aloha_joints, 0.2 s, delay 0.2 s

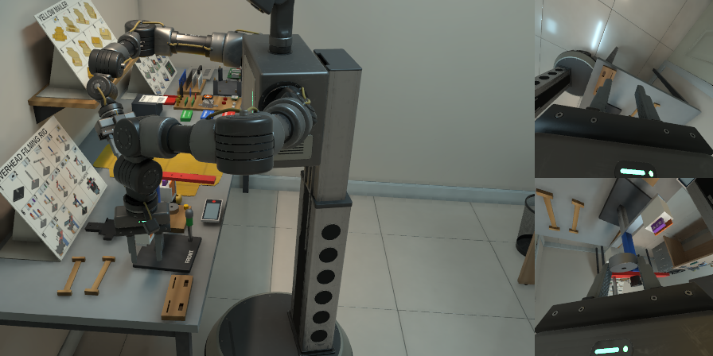R joints 95 17 -95 93 -52 31 58, 475 35 278, -33 58 -74, -87 -49 1, 45. L joints 131 64 -134 117 -77 13 -130, 419 461 257, 0 0 -100, 100 4 0, 42. Torso joints 773. Base. Camera 338 1418 1002, -16 -85 -50, -99 16 4
[2.289, 1.116, -2.336, 2.043, -1.347, 0.218, -2.266, 0.38, 1.657, 0.305, -1.650, 1.628, -0.912, 0.547, 1.009, 0.41, 0.773, 0.000, 0.000, 0.000]

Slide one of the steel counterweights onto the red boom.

[2.292, 1.115, -2.335, 2.045, -1.348, 0.221, -2.263, 0.38, 1.771, 0.164, -1.581, 1.515, -0.945, 0.627, 1.116, 0.32, 0.772, 0.000, 0.000, 0.000]
